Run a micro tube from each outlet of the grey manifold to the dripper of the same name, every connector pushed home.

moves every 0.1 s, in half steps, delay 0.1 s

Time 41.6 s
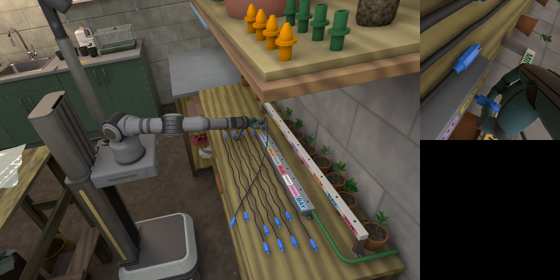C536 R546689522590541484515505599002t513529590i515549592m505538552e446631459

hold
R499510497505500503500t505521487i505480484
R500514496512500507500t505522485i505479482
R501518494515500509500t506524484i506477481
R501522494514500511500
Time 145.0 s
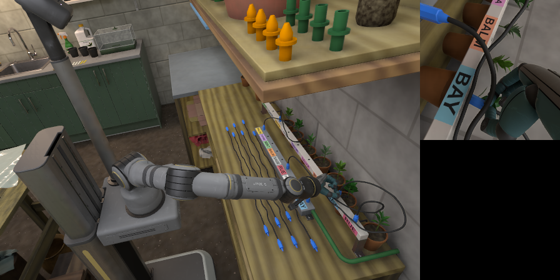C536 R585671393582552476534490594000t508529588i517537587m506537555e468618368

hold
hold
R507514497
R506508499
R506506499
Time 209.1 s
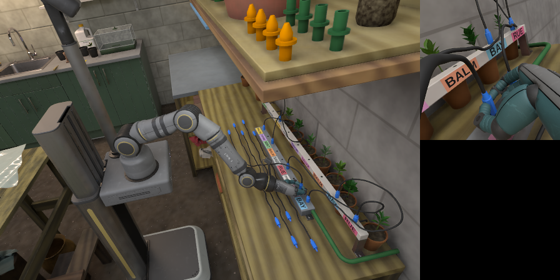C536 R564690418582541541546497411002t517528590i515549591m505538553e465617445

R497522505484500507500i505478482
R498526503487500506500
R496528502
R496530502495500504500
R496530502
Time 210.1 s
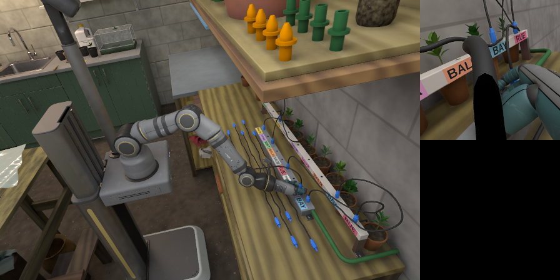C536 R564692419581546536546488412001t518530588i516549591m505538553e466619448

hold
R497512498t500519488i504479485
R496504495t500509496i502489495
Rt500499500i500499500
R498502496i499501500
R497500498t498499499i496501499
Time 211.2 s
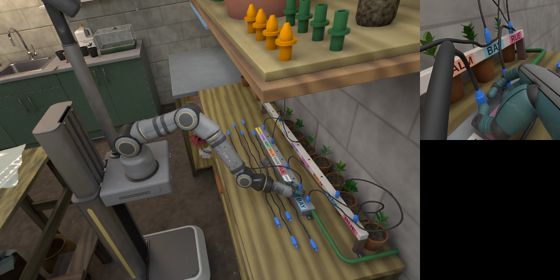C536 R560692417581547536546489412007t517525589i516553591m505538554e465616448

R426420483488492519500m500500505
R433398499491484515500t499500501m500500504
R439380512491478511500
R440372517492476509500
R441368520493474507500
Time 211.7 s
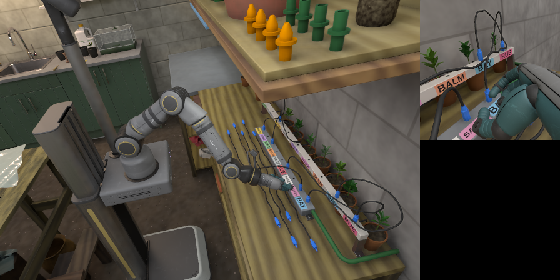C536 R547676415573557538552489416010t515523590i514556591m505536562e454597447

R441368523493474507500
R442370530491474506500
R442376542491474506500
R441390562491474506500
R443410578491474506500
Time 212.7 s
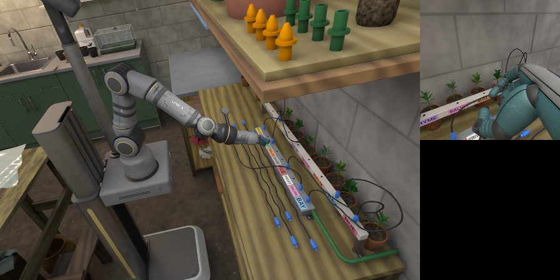C536 R527639431555566551575487435010t514523591i514556591m505536562e418573446

R500498500500500500500
hold
hold
R502502504
R504504509500496500500
R506510520500490500500
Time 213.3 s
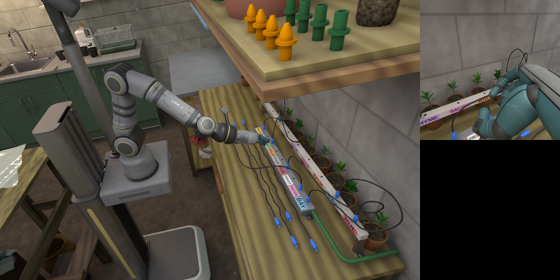C536 R527639431555566551575487436010t514523591i514556591m505536562e418573446

R508514533501484503500e519504512
R508518547501478503500e523506519
R506520562500472504500e525508527
R503522575497468505500e527510533
R500524584495462509500e527510540
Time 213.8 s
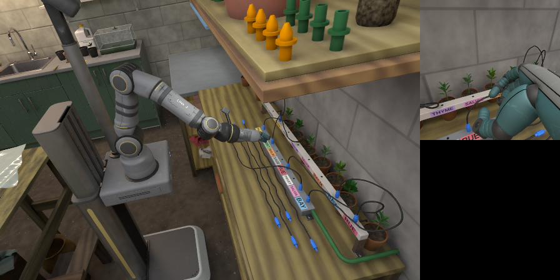C536 R528642440547567558583488446010t514523591i514556591m505536562e421574448

R495522593492458509500e526512549
R487520598491456511500e520512559
R479512602488454512500e513512567
R472504603485454512500e503512572
R467494599484454511500e493512573
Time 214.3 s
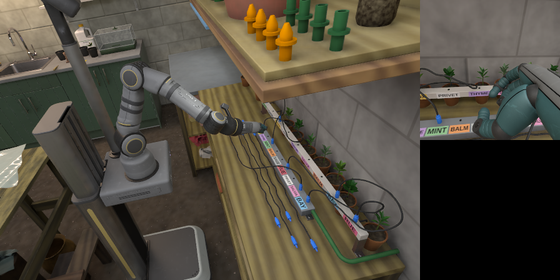C536 R526646459524573564596492473010t514523591i514556591m505536562e426577458

R461484594482458510500e482512571
R458478587482460510500e474512566
R457474577483464508500e471510559
R460472565484470507500e470510549
R466474552486476503500e471508539
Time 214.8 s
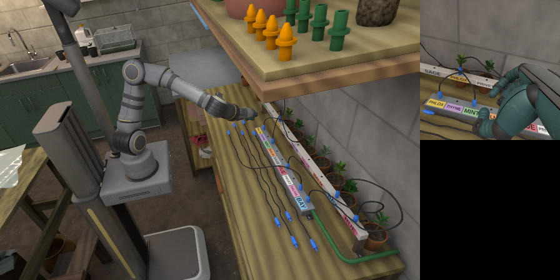C536 R518644477501582558600498501010t514523591i514556591m505536562e423579472

R473478540489482503500e475506529
R483486525e484504518
R490492513
hold
R500498500
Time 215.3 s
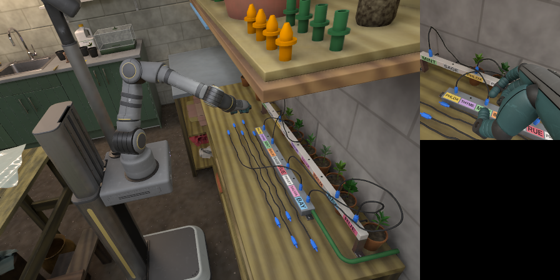C536 R513640483495585553599500511010t514523591i514556591m505536562e419580477

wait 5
R502500497
hold
hold
hold
R487492537500498500500
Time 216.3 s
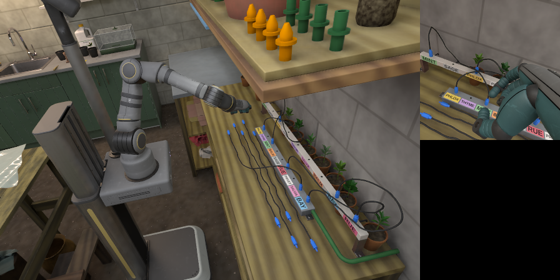C536 R513640483494585553599500511010t514523591i514556591m505536562e419580478

R473486575
R461484610
R456492621
R459518616
R463548602
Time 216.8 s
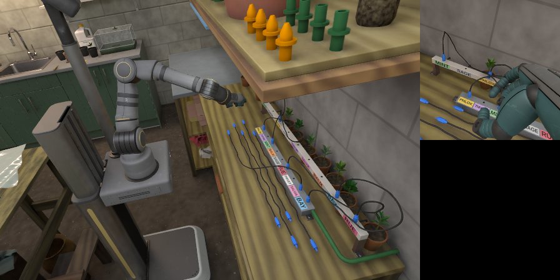C536 R508638497494585552599500512010t514523591i514556591m505536562e411580481

R471582581
R478606562e506526536
R484622544e520534543
R488630535e529544553
R488632530e532554559
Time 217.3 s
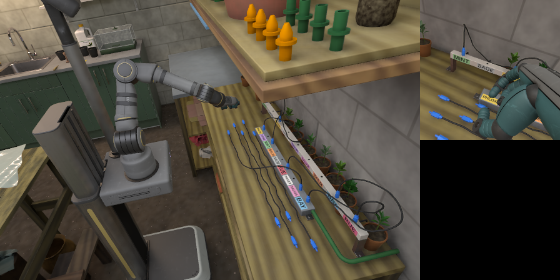C536 R503654514494585553599500512010t514523591i514556591m505536562e408584488

R489632526e532564562
R490628524e530572563
R491618523e525574558
R493602519e520568548
R495580516e516558535
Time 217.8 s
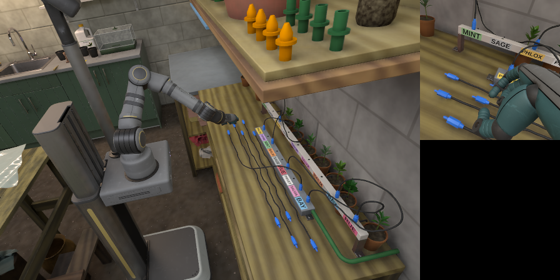C536 R500680520494585552599500512010t514523591i514556591m505536562e414596500

R496552510e510538522
Re504520512
hold
hold
hold
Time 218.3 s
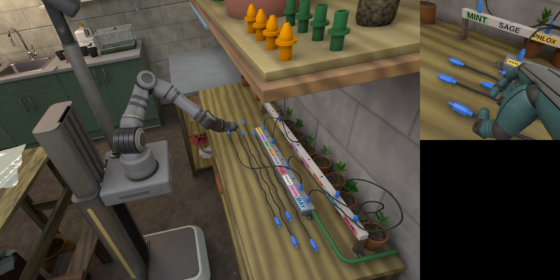C536 R500690523494585552599500512010t514523591i514556591m505536562e416604505

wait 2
R499510516
R498524534502502501500
R496540545
R495548542e499540521
R496548530e499542521
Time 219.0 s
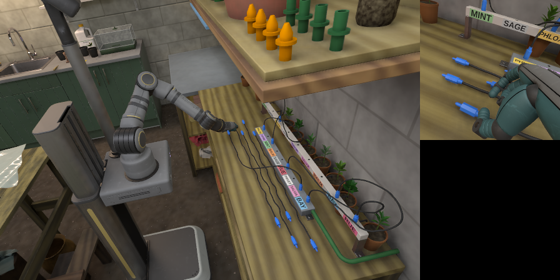C536 R499693527494585553599500511010t514523591i514556591m505536562e416606506

R498540515e499534516
R500526504e501524510
Re501512506
hold
hold
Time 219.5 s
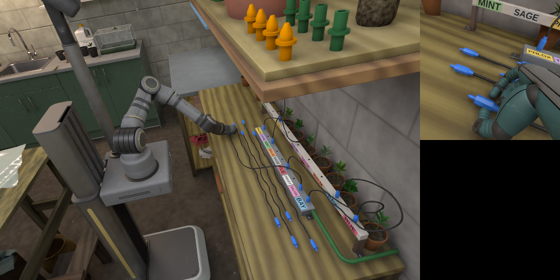C536 R499701531494585553599500511010t514523591i514556591m505536562e417612509

R501500498
hold
hold
R501500498502500501500t500502500i500499500
R501500498503500502500t500505500i500495500
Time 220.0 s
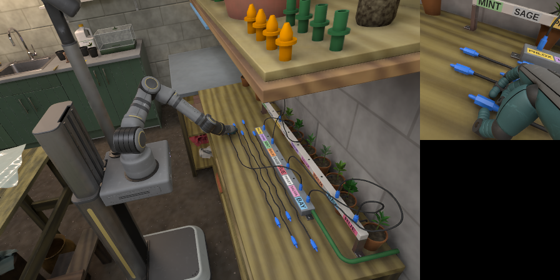C536 R499701531494585553599500511010t514523591i514556591m505536562e417612509

hold
Ri500495500
Ri501495500
Rt500497500i500499500
Rt500504496i501494496m500500499
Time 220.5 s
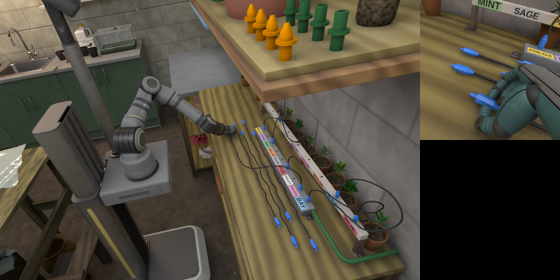C536 R499701531494584554599501511003t514527591i515550592m505536562e417612509

R501496498t502513492i503488491m500500497
R502480497499498497500t503519489i504484489
R505456496496496495500t502517491i503485491m500500497
R508426491488492488500t502518491i503484491m500500497e477454481
R513400482481486481500e469442474
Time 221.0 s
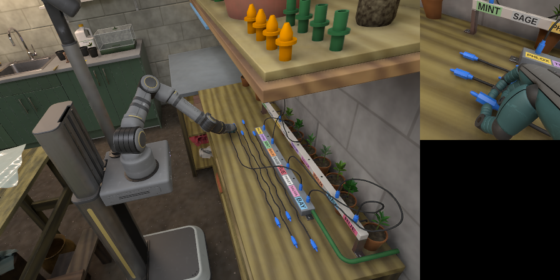C536 R499697531494585553599499512001t515529589i516548590m505536559e417611508

R523384467475482475500m500500497e468436468
R531374453470478472500t503517490i503483489e474434463
R537372443468476471500e479440461
R540370438468476468500m500500498e481446462
R541372436468476468500e484454465
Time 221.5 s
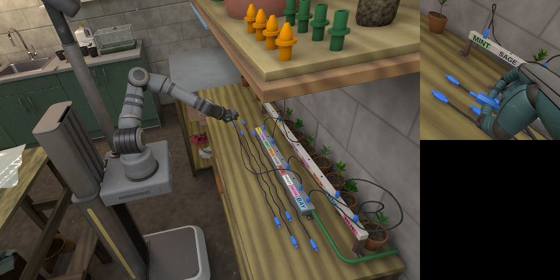C536 R504674523503593536595486527001t514529590i516548591m505536555e411598502

R541372436468476468500e486460466
R544374433468478468500m500501499e490468470
R543378430467478470500e495474474
R541388417468478468500e504476474
R541404403467476470500e511476474
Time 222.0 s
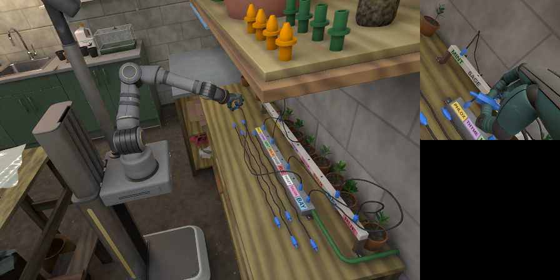C536 R513649509520597516585475546001t514529590i516548591m505537553e408590496

R536430384468476468500e521476470
R533454370468476468500
R528476362468476468500
R529492358468476468500
R533504358468476468500
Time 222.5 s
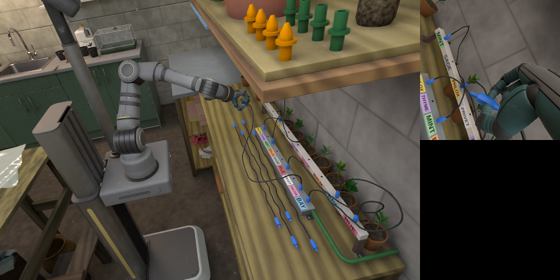C536 R520637485539592500570471566001t515529590i516548591m505537553e412585489

R542516364467478470500e571496464
R561532378467478470500e591514471
R578548395465476469500e610536478
R595564418466476467500e623556484
R606574434468476468500e624574485
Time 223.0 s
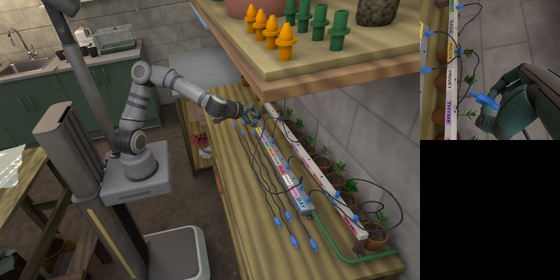C536 R531642460558581488552476582001t515529590i516548591m505537553e427586482

R612580444468476468500e622586481
R615582451468476468500e616596472
R618580453468476468500e608604461
R620574454469476467500
R621566457469478470500
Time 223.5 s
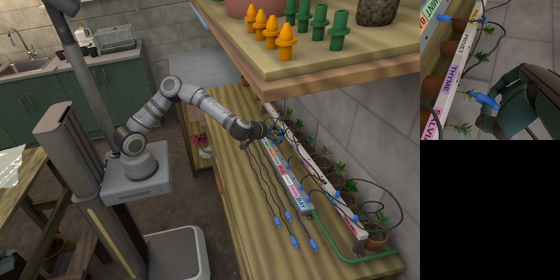C536 R554657449576563482533487594001t515529590i516548591m505537553e451602477

R614556460471478471500
R598544466477482476500
R578534475483486482500
R551520486488492488500
R526510495
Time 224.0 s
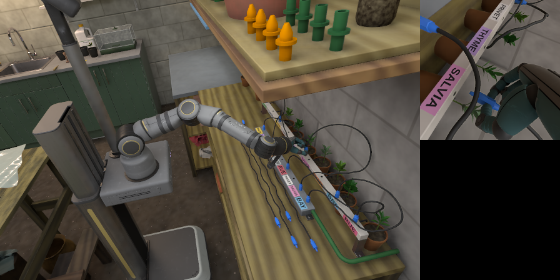C536 R575666441587546483519499598001t515529590i516548591m505537553e465621463

hold
hold
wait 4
R499498502
hold
hold
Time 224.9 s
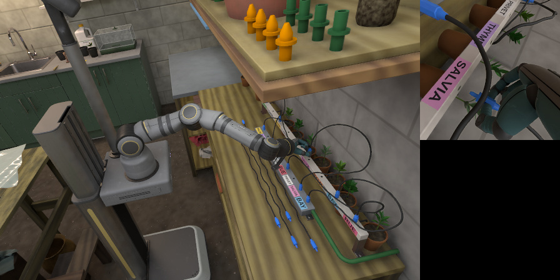C536 R577667441588544483518501598001t515529590i516548591m505537553e466625460

R498498499
hold
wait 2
R504508498506502494500
R505518496508502491500
R505522496508502491500
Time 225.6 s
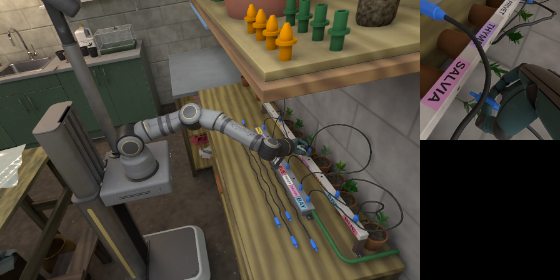C536 R577667441589543484518499598001t515529590i516548591m505537553e466625460

R502520497
R500516500
R500516500t503519489i504481488
R500518500
R498520499
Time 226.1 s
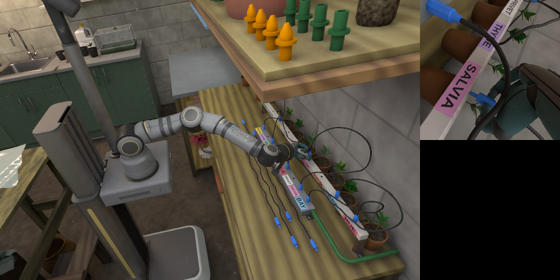C536 R578671441590541484519496598001t514529590i516548591m505537553e467627459

R498518499
R498516499
hold
hold
hold
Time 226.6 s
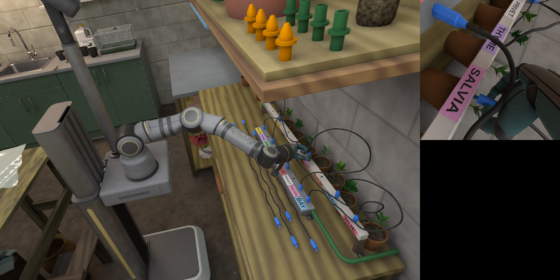C536 R577672441590540485519496598001t513529590i515548591m505537553e467628459

R501506498
R501504498t504514493i503487492m500500502
R501502498t502502499i500499497m500500505
R501500498t501494501i499507500m500501506
R497498501t501493501i499508500m500500504
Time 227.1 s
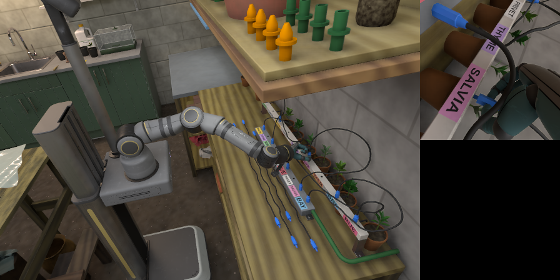C536 R577672441590541484519496598002t513528590i515550591m505537556e467628459

R493494503501500503500t501492501i499508500m500500503
Rt501494500i499504500m500499504
Ri500501500
hold
hold
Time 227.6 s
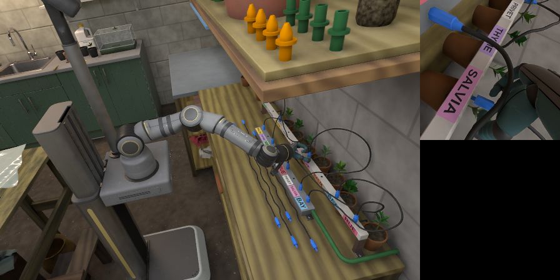C536 R576672441589542485519496598015t514519590i514558591m505537562e467627460

R503486499510498513500t500501500i500498500
R504476500519496523500t500504500i500495500
R507472500517496522500t500505500
R506480499i500495500
Rt500503500i500495500
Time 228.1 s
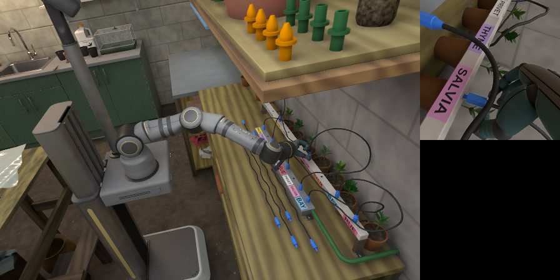C536 R577669442585551490518490598009t514523590i515553591m505537562e467626456

R503494499t500503500
Rt500503500i501495500
Rt500503500i501495500
Rt500503500i501495500
Rt500503500i500495500
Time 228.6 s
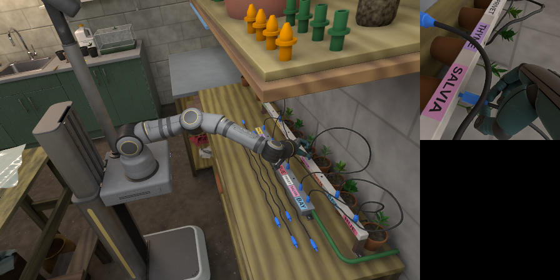C536 R578668442584553490518489598002t515527591i516546592m505537562e467627455

R499504497t500504500i500499500
R499510497t500503498i500497498m500500499
R500516496t501507496i502493495m500500497
R500522496t502510495i502489494
R500526496m500500497
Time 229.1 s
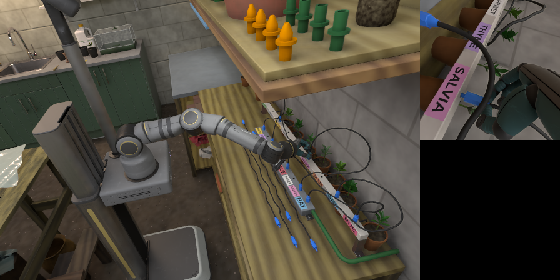C536 R578669441585552491518489598000t514529590i517545592m505537561e467627454

R501532494m500500497
R502534492
R502534492m500500497
R504534490
hold
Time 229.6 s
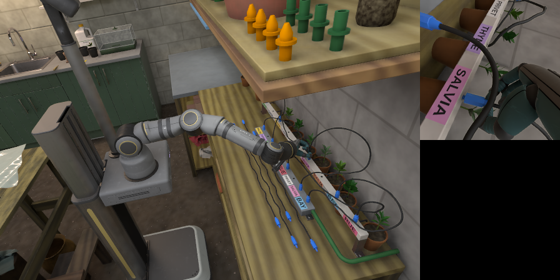C536 R577669442585552491517488598000t512530590i516545592m505537557e467628454

Rm500500498
hold
hold
R502510497t503508496i501492496
R501496498t503502498i500499498m500500503
R501494498t502496501i499508500m500500505
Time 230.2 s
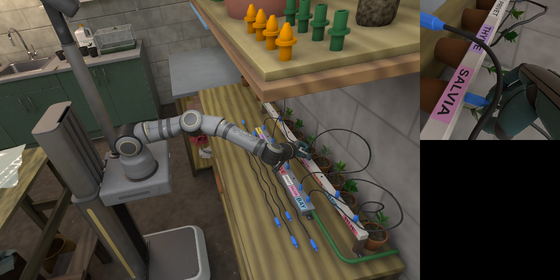C536 R577670441585552491517489598000t512529590i516545591m506537554e467628454

Rt502493502i498511501m500500506
R496492500t501493502i498511501
R487494502t500496500i499505501m500500504
R475492503t500499499i500501500e492480533
R461486506501500503500
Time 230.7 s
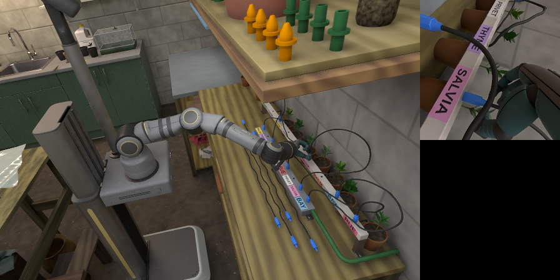C536 R576669441584553490518489598011t514523591i514556592m506537562e467627455

R440470506503500511500
R422452501504502521500
R411444485507514523500
R406440466508528521500
R409444449508540517500e447422552
